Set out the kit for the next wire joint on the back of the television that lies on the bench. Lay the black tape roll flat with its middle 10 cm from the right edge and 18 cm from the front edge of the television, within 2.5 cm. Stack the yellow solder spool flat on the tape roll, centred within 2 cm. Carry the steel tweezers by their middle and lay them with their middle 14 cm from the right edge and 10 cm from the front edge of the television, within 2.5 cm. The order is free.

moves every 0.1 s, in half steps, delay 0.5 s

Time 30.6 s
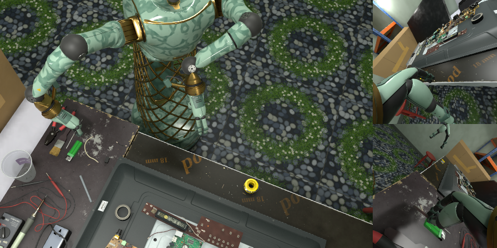C565 R421794383500600500587500451000t513534604i519542605m504545605e434714410 L521780387500600500461500592080t513510603i518411604m503411605e558718437

R541472468500510500500
R556470458500520500500
R564476452498530501500
R566486448500536500500
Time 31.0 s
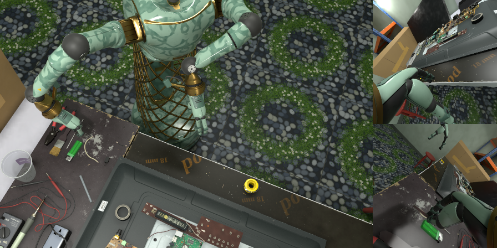C565 R421793382500600500587500451000t513534604i519542605m504545605e435714410 L521780387500600500461500592080t513510603i518411604m503411605e558718437

R566494448499536498500
R567496446499536498500e551496493
R568498448499536498500
R568498448499536498500
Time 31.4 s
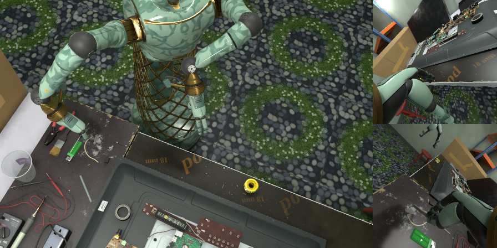C565 R429789376500600500583500444000t513534604i519542605m504545605e442710410 L521780387500600500461500592080t513510603i518411604m503411605e558718437

R567500446497536500500
R567498446497536500500
R568498448499538498500
R568500448499538498500t503513495
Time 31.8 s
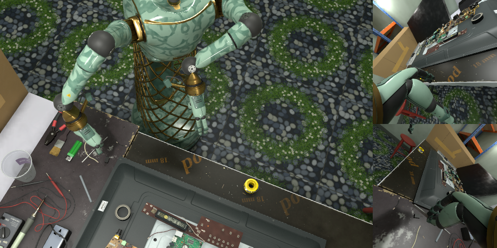C565 R443787364499600500565501424000t513534604i519542605m504545605e455707408 L521780387500600500461500592080t513510603i518411604m503411605e558718437

R567500446497536500500
R567498443497534500500
R567498446497532500500
R562508453497522500500
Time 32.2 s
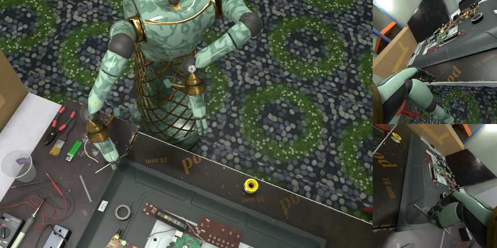C565 R458787351499600500542501409000t513534604i519542605m504545605e468709407 L521780387500600500461500592080t513510603i518411604m503411605e558718437

R551520462499510498500
R531532475499504498500
R514538489
R504530499
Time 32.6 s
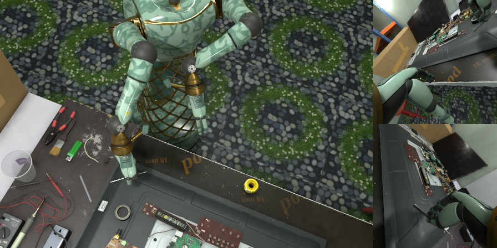C565 R472787339499600501516501401000t513534604i519542606m504545605e483716406 L521780387500600500461500592080t513510603i518411604m503411605e558718437

R500520503
hold
R499502506
hold
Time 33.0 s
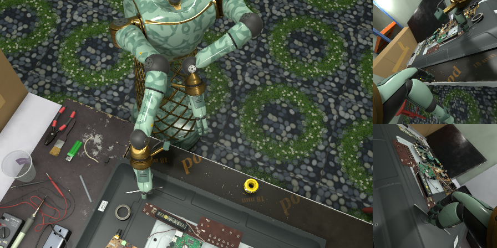C565 R484793330500600501505501400000t513534604i519542606m504545605e490729403 L521780387500600500461500592080t513510603i518411604m503411605e558718437

hold
hold
hold
R499500506
